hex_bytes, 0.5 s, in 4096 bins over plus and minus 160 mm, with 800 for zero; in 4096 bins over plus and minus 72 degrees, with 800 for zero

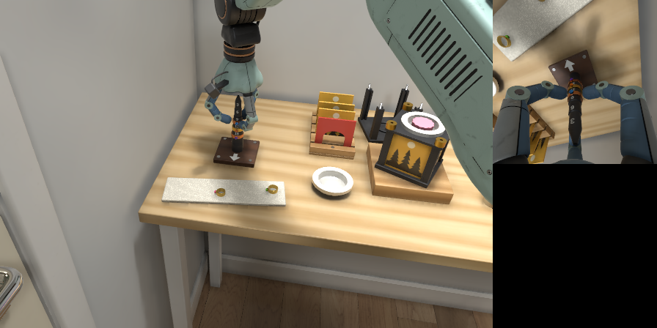R -4 465 746, 0 100 1, -47 0 88, 27, tips 0 -21 132, 19 10 132, -19 11 132. Base. Camera 546, 2 61 79, 100 -3 0

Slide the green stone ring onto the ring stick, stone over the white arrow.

7FE7C84037FC800847CF1800800800800800800800800800800800800
